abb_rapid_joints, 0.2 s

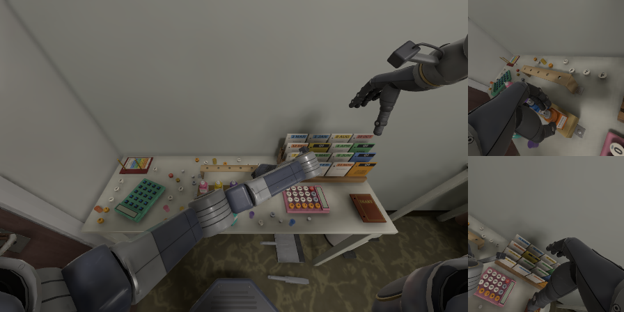R joints 68 93 -50 96 80 -96 24, 484 -342 434, 0 0 -100, 100 0 0, 96, tips 15 -12 123, 21 106 124, 4 106 125, -13 107 122, -28 104 102. L joints -40 62 -40 33 1 -105 114, 500 -127 97, 0 0 -100, -55 -84 -1, 31, tips 15 -24 124, 23 -70 126, 6 -70 125, -10 -40 66, -22 -39 60. Torso joints 634. Base. Head 0 48. Camera 113 -3 693, 67 0 -74, 0 -100 0
T_ROB_R: MoveAbsJ [68.0,92.6,-49.9,95.6,79.7,-96.4,24.0], vmax, fine, tool0;
T_ROB_R: g_MoveTo 96.0;
T_ROB_R: Set_thumb [14.9,-12.0,123.1];
T_ROB_R: Set_index [21.1,105.6,124.2];
T_ROB_R: Set_middle [3.9,106.3,125.3];
T_ROB_R: Set_ring [-12.5,106.7,121.6];
T_ROB_R: Set_little [-28.1,104.4,102.2];
T_ROB_L: MoveAbsJ [-40.0,61.6,-40.3,33.2,0.8,-104.7,113.9], vmax, fine, tool0;
T_ROB_L: g_MoveTo 31.3;
T_ROB_L: Set_thumb [15.3,-23.8,123.9];
T_ROB_L: Set_index [23.5,-70.3,125.7];
T_ROB_L: Set_middle [5.9,-69.9,125.2];
T_ROB_L: Set_ring [-10.1,-39.9,66.1];
T_ROB_L: Set_little [-21.5,-39.1,59.6];
Set_torso [633.6];
Set_base [0.0,0.0,0.0];
Set_head [0.0,48.0];

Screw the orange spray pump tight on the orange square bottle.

T_ROB_R: MoveAbsJ [68.0,92.5,-49.9,95.6,79.7,-96.3,23.8], vmax, fine, tool0;
T_ROB_L: MoveAbsJ [-40.3,61.7,-40.2,32.6,0.9,-104.4,113.9], vmax, fine, tool0;
T_ROB_L: g_MoveTo 25.8;
T_ROB_L: Set_thumb [15.3,-26.8,123.9];
T_ROB_L: Set_index [23.5,-65.3,124.7];
T_ROB_L: Set_middle [5.9,-65.9,125.2];
T_ROB_L: Set_ring [-10.2,-39.9,66.1];
T_ROB_L: Set_little [-20.9,-39.3,59.1];
Set_base [0.0,0.1,0.0];
Set_head [-0.1,48.0];
